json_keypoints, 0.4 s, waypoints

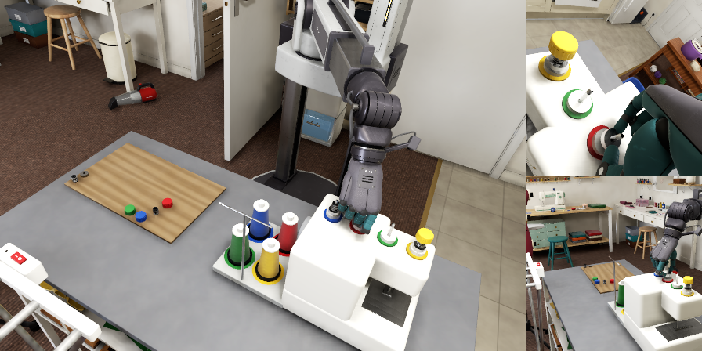R 637 423 239, -13 -8 -99, 89 43 -15, 2, tips 17 31 104, 18 63 105, 7 33 71, -8 29 65, -17 31 58. Base. Camera 1201 523 798, -65 -39 -65, -56 82 6
{"arm": {"points": [652.8, 432.2, 357.5, 627.5, 417.9, 240.5, 647.0, 427.4, 237.2], "thumb": [16.9, 31.0, 104.0], "index": [18.1, 63.2, 104.9], "middle": [6.9, 32.5, 71.2], "ring": [-7.6, 29.3, 65.2], "little": [-16.9, 30.9, 58.0]}, "base": [0.0, 0.0, 0.000]}

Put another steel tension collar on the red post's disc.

{"arm": {"points": [652.5, 432.3, 349.2, 628.1, 418.4, 232.1, 645.8, 427.1, 229.1], "thumb": [16.2, 33.1, 101.5], "index": [18.5, 60.0, 103.5], "middle": [6.8, 32.5, 71.0], "ring": [-7.9, 29.6, 63.8], "little": [-16.2, 31.4, 59.4]}}
